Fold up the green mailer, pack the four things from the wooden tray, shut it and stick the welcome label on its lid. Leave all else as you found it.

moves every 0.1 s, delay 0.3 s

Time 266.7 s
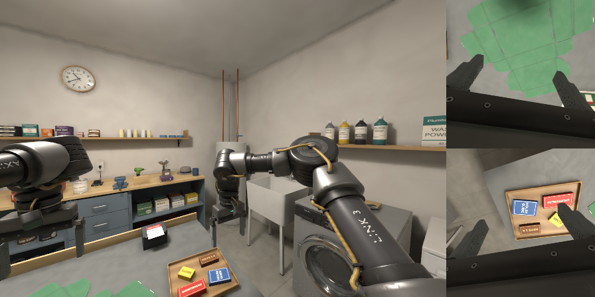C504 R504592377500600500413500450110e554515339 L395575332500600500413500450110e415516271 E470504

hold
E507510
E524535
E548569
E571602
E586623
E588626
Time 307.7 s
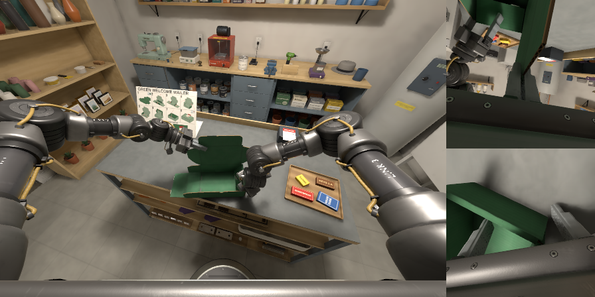C547 R524668341494593535559532426091e579568326 L479626366585553503497499600003e388555317 E500547

R501496516507471485500e493493502
R498497516507472484475e491502500
R492500516507474482500e482506502
R488505515507477481480
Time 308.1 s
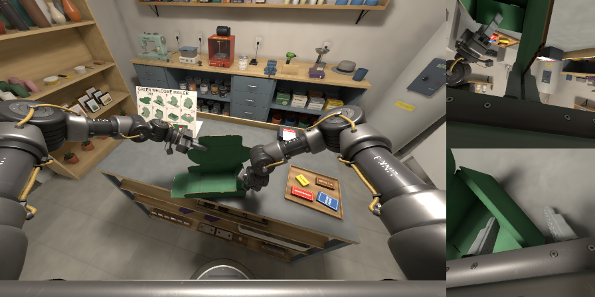C547 R526667346494591542587525458064e578564327 L480626366585552504496499600003e388555317 E500547

R488509515508483481500e461513501
R491512513508489483491e465520498
R497509508506495488500e479518498
R499505504503498495490
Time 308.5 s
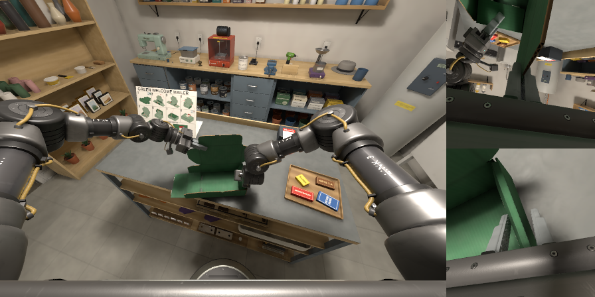C547 R524666352499588548600506493027e572565327 L479626367585553504496499600003e388555317 E500547

R502503502
R501503502500501501492
R499503501499501505493
R498503501499501510494
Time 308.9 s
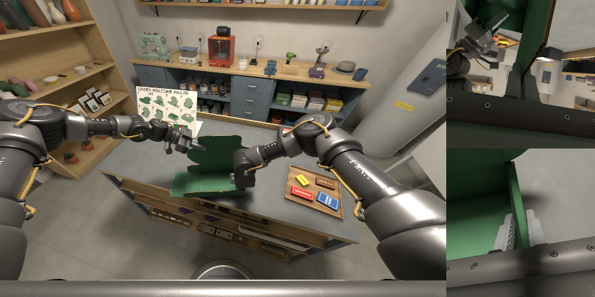C547 R523668355507583555599490503017e565570327 L479626367585553504497498600003e388555317 E500547

R498502502499501508494
R499502502500502503495
R499502501500501500495
hold
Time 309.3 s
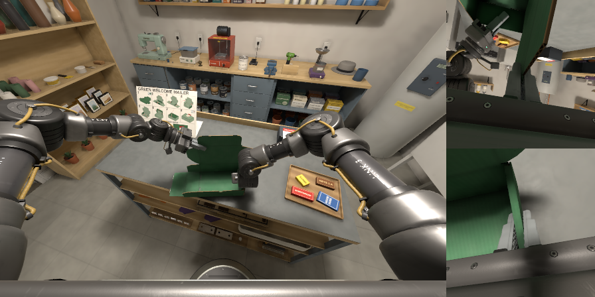C547 R523668355500584555600497504009e571569327 L479626367585553504497498600003e388554317 E500547

hold
R499502501500501501500
hold
hold
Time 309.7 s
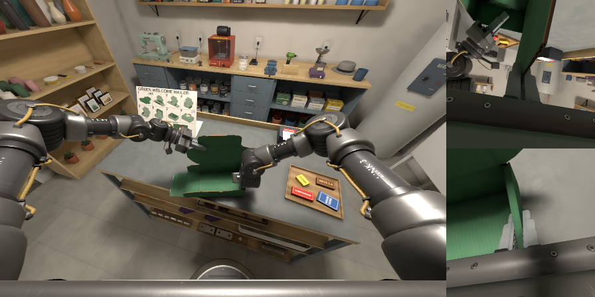C547 R523668355499584555600499503009e572569327 L479626367585553504497498600003e388554317 E500547

hold
R499506501500501501505
R499510501
R499514501
R499518501e501517496
R499519501499501500505e503521495
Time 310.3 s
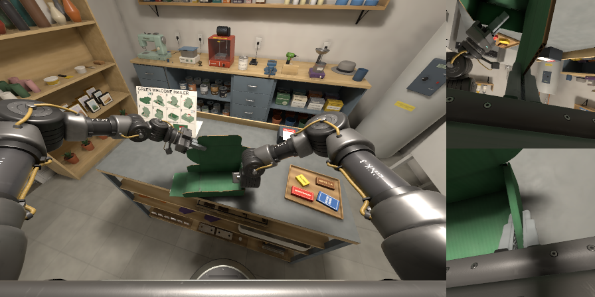C547 R523668355499584555600499503009e572569327 L479626367585553504497498600003e388555317 E500547

R499520501e504521495
R499519502
hold
hold
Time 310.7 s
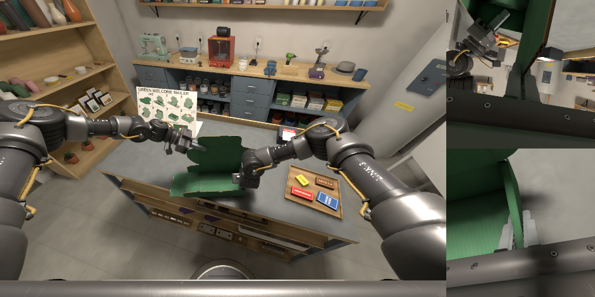C547 R523671355499585553600499503010e573572327 L479626367585553504496498600003e388555318 E500547

hold
hold
R499506503503501501510
R499497503503501501495 L502503504498501500519
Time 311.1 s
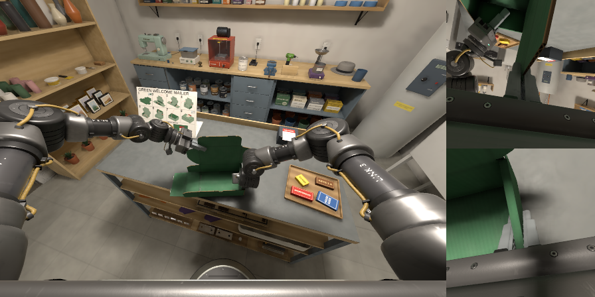C547 R523672355499585552600499503009e574574327 L479626367585553504496498600003e388555318 E500547

R499495503504501501495 L502503515498499500500
R499496503504501501485 L501504528499497500534
L500504538500494500500
L497508542500492500522
L496511543500490500500
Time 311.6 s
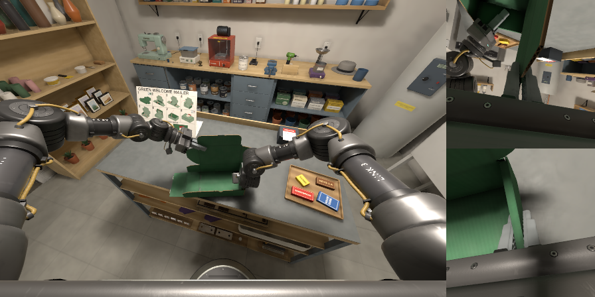C547 R523670355498585553600500503009e574573325 L479627368585553504496499600013e389555317 E500547

L494511540500489500500
L484497521
L472481497500498500496
L462468480501502500500
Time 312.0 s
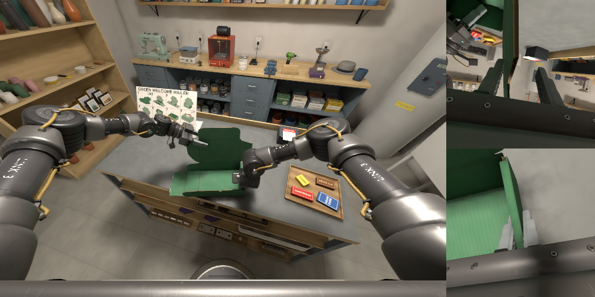C547 R523670355498584554600500502009e574573326 L478629383584553511488500599050e396561320 E500547

L460466472501504501488
L461471471503506501500e462469478
L464480472507508502491
L470499477514512504500e474489482
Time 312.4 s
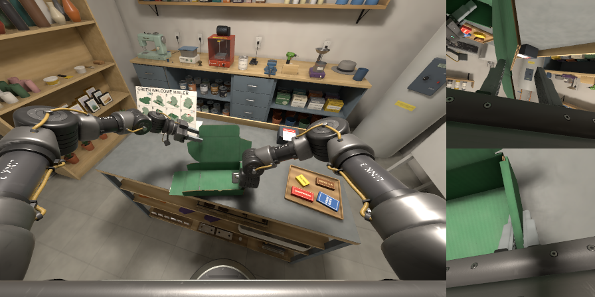C547 R522670355499584554600500502009e574573325 L470625385584553515482500598047e390558317 E500547

L474515482521515506491e482501487
L477528486526518507500e487510492
L478532488528518508490e489513492
Re501501500 L479533489528519508500e490515492
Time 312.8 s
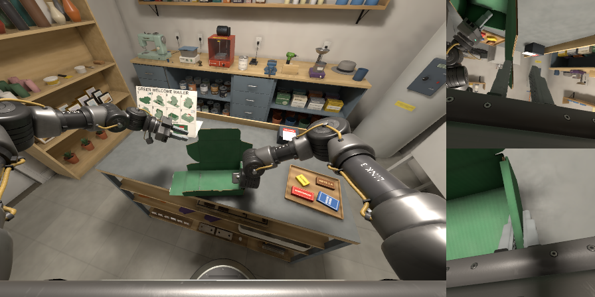C547 R522670355498584554600500503009e574573325 L456617375583554512491490599029e377549310 E500547

R500500500 L479533488528518508490e490515492
L480531489528518508500e490516491
L482533490529518508500e492518493
L489536492529519508500e497522496
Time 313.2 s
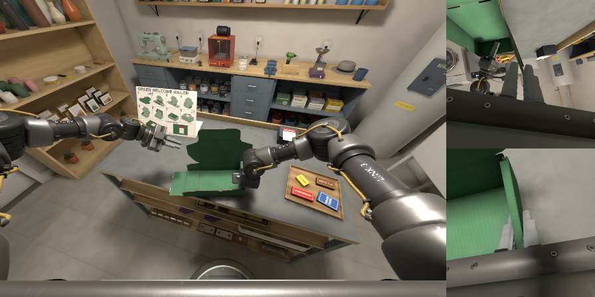C547 R523670355498584554600500503009e574573325 L448628370580558513516457589010e373553306 E500547

L496541495529519508500e502525498
L503544497529518508500e508526503
L506545499529518508500e510529503
L508544500528518508500
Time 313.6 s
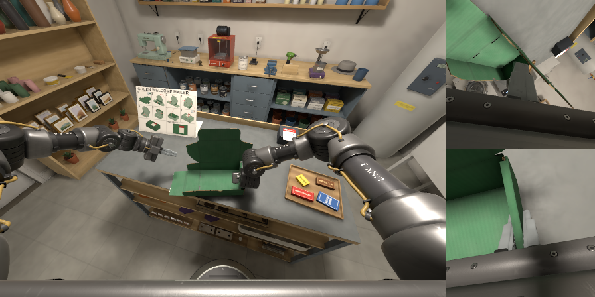C547 R523670355498584555600500503009e575573325 L441640367578561516540432561000e370560304 E500547

L509541504526516507500
L514529516519511505500
L519516526510506503500
L528504521504502501500
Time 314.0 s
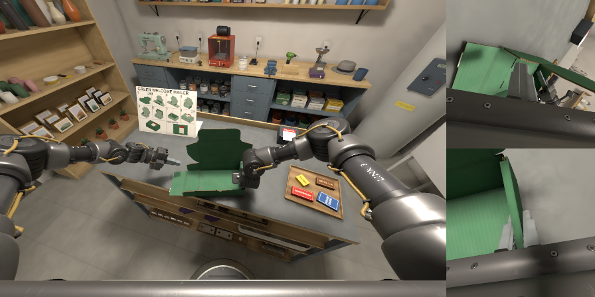C547 R522670355498584554600500503009e574573325 L443657366576562520558422522000e374571305 E500547

L532501503
L525500482501498501500
L512499469502497501500
L508500464502497501500
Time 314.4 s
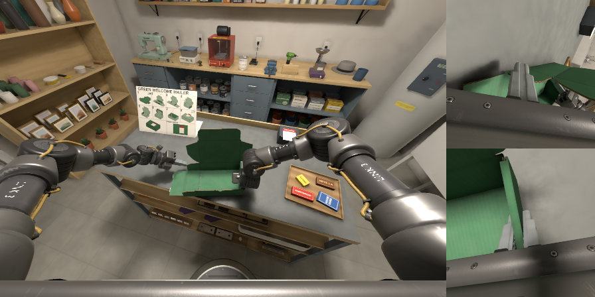C547 R522670355498584554600500503009e575573325 L449665373576562523563422501000e384578310 E500547

L514500465503497500500
L523500472503496500500
L530500479503496501500e502504500
L535500489504495501500e512506507
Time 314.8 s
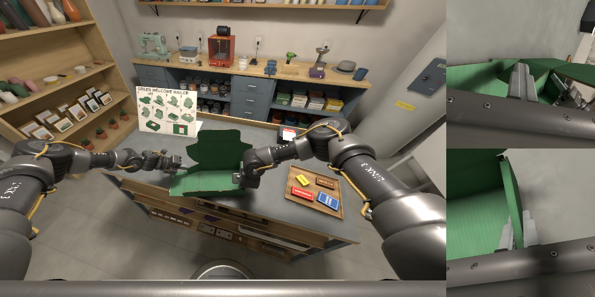C547 R522670355498584554600500504009e575573326 L456665365574562526564423501000e380577308 E500547

L537500499505494501500
L535500512505494500500
L530500520505494500500
L519500517504496500500
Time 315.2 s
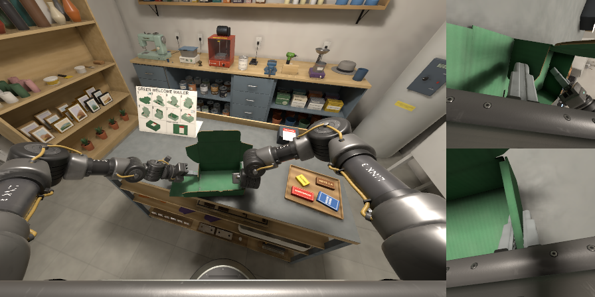C547 R523670355498584555600500503009e575573325 L466665356572561533565424501000e379578307 E500547

L509500507
L501499502
hold
hold
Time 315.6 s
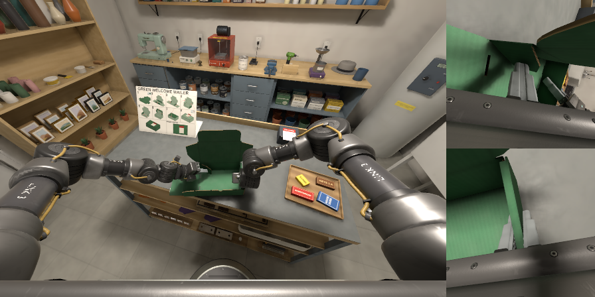C547 R522670355499584554600500502009e574573325 L477665361569559542565424502000e387582310 E500547

hold
L500482496
L498466490
L492458482499501500500e477469495
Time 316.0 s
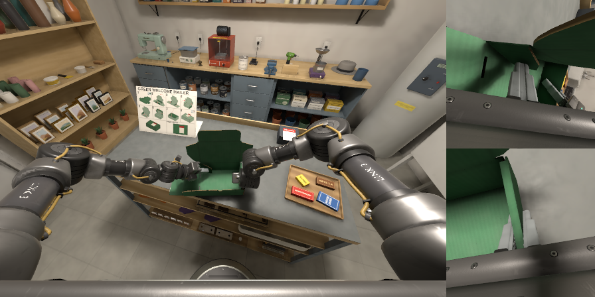C547 R522670355499584555600500502009e575573325 L478665362569559542565424501000e388583311 E500547

L485467472497503500500e473471490
L475477462496505501500e467473483
L467485453495506501500e460480473
L462490448494507502500e456487464
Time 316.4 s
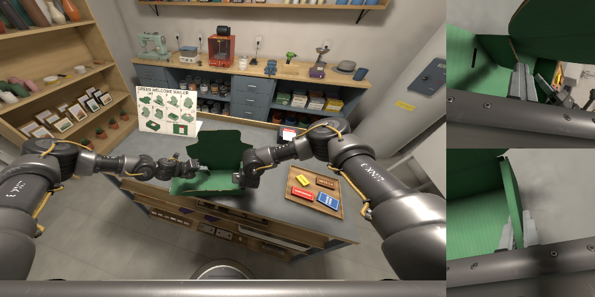C547 R522670355499584554600500502009e574573325 L477656359569559542565424501000e383576310 E500547

L462493446494507501500
L469501446495506501500
L480513448496504501500
L490527461e488521478
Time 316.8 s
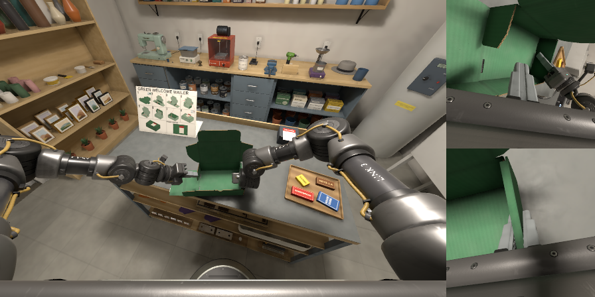C547 R522670355498584554600500503009e574573325 L466649343570562534566425501000e369568301 E500547

L497536477e498529487
L499540496
L500535511
L500522525
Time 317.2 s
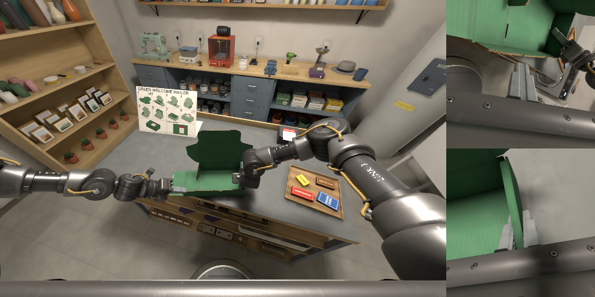C547 R523670355498584554600500502009e575573325 L457652324571565527567426501000e359570289 E500547

L502509532500500501500
L507501534500500502500
L514499533500500503500
L522500527500500503500
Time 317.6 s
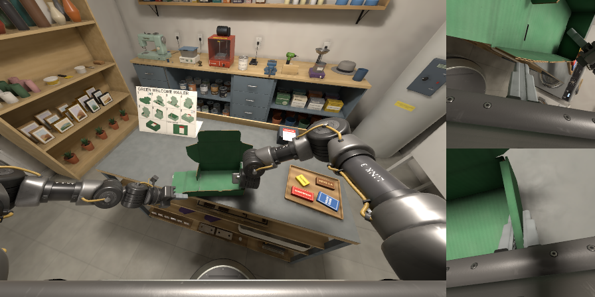C547 R523670355498584554600500503009e575574325 L457665326571565527567426502000e362579290 E500547

L528500521500500504500e526499526
L532500511500500504500e527500525
L534499502500500505500
L534499491500500505500
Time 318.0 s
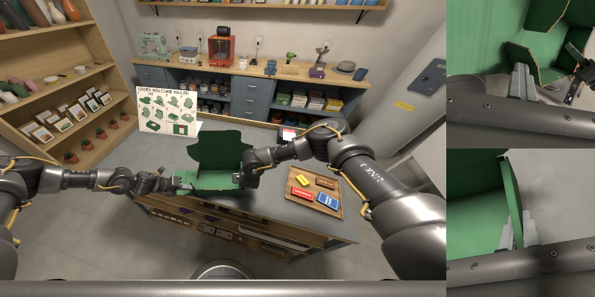C547 R523670355499584554600500502009e574574325 L461666338569567526569428501000e369579298 E500547

L530499484500500505500
L520500486500500504500
hold
hold
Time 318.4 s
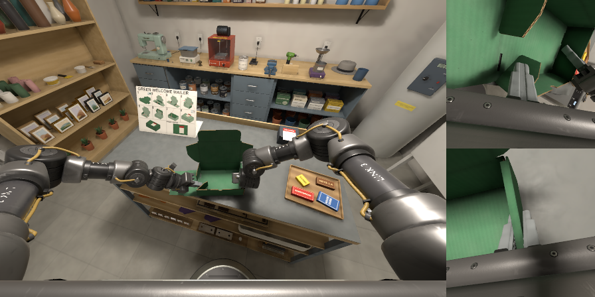C547 R522670355498584554600500503009e574573325 L473665340565571526573432501000e379579306 E500547

hold
hold
hold
L499483503
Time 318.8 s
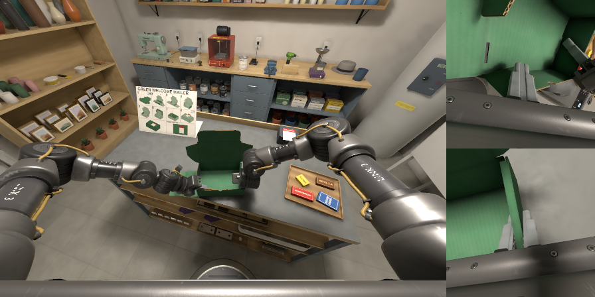C547 R522670355498584554600500503009e575573325 L478665337563573526576435501000e382580308 E500547

L497467506500499499500
L488460510e484472497
R500500500500500502500 L476470509501499497500e477476489
R501500500500500503500 L460482510502498496500
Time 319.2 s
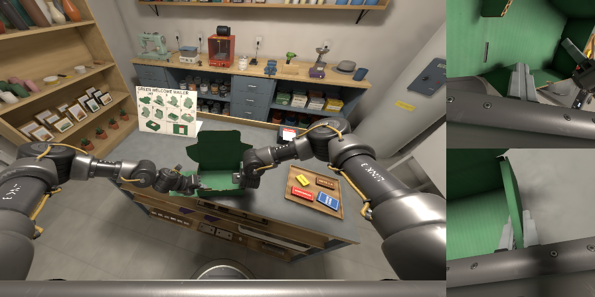C547 R522670355498584554600500503009e575573325 L478662337563573526576435501000e382579308 E500547

R501500500500500504500 L447492510503497494500
L439498510503496494500
R500500500501500503500 L437499511503497493500
R500499500501500503500 L437499511503497493500
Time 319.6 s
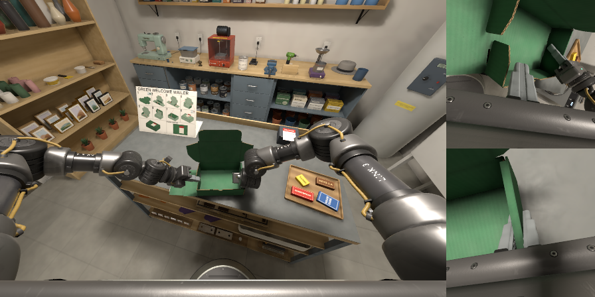C547 R522670355496584554600502503009e576573325 L467652341565570529573432502000e373570304 E500547

R501500500500500504500 L438500510504497493500e474496466
R501500500500500504500 L443504509504496494500e480498471
R501500500500500504500 L451510508503497495500
R501499500501500504500 L464521506502498497500
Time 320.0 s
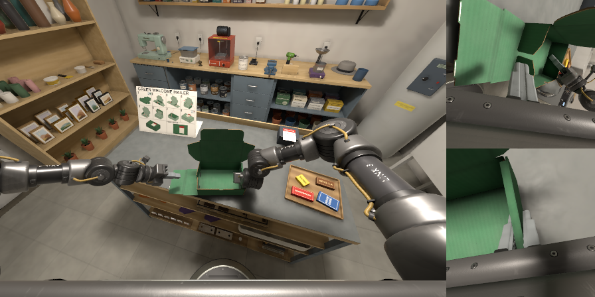C547 R523670355494584555600506503009e579573325 L444651345570563534567425502000e359569289 E500547

R500500500500500503500 L477531504501499498500
R501500500500500503500 L489541502
R501500500500500503500 L499544501
L516532501
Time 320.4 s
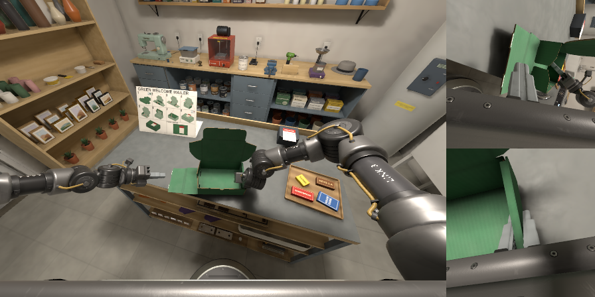C547 R523670355490583555599511503009e582573324 L427656348572558539562422502000e354570281 E500547

L532515500
L541503501
L541501500e514507515
R500500500500500498500 L537501501e514506515
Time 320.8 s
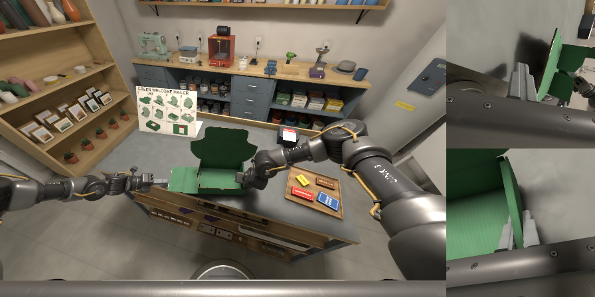C547 R523670355487583554599513503009e585574323 L428670348572557539561421502000e358580283 E500547

R499500500500500496500 L534500501e514507514
R498500501500501494500 L524499500e509504509
R497500501501502493500 L514498500e505502505
R497500501501502493500 L506497500e502499503
